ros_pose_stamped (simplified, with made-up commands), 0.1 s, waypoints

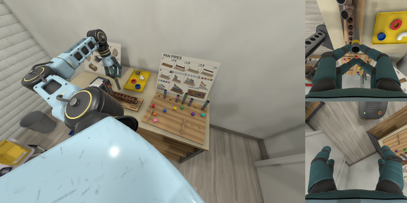R 364 -262 406, 0 0 -100, 0 100 0, 112, tips 19 -66 131, 19 66 131, -19 66 131, -19 -66 131. L 240 623 236, 9 -20 -98, 84 55 -3, 13, tips 19 13 130, 19 -16 131, -19 -4 127, -19 6 128. Base. Head 52 53. Camera 96 60 660, 37 48 -80, 79 -61 0
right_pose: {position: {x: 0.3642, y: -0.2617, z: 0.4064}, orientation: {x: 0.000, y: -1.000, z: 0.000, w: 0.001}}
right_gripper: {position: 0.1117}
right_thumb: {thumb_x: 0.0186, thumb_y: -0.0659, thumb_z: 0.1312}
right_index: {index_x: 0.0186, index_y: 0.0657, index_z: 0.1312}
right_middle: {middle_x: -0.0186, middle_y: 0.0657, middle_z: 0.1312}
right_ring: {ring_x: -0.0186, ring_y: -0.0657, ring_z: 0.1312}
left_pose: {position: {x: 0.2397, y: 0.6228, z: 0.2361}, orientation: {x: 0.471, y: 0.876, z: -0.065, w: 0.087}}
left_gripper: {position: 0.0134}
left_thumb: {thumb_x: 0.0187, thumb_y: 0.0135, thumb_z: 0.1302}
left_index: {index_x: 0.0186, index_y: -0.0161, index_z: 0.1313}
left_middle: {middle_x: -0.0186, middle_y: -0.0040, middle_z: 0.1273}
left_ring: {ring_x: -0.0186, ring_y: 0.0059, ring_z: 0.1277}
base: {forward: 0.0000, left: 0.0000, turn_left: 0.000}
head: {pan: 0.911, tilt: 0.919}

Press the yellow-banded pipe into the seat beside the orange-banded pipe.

right_pose: {position: {x: 0.3646, y: -0.2616, z: 0.4065}, orientation: {x: 0.000, y: -1.000, z: 0.000, w: 0.001}}
left_pose: {position: {x: 0.2258, y: 0.6325, z: 0.2234}, orientation: {x: 0.471, y: 0.876, z: -0.065, w: 0.081}}
left_gripper: {position: 0.0000}
left_thumb: {thumb_x: 0.0187, thumb_y: -0.0100, thumb_z: 0.1182}
left_index: {index_x: 0.0186, index_y: 0.0209, index_z: 0.1083}
left_middle: {middle_x: -0.0186, middle_y: 0.0206, middle_z: 0.1098}
left_ring: {ring_x: -0.0186, ring_y: -0.0186, ring_z: 0.1107}
base: {forward: -0.0001, left: -0.0004, turn_left: -0.001}
head: {pan: 0.910, tilt: 0.920}
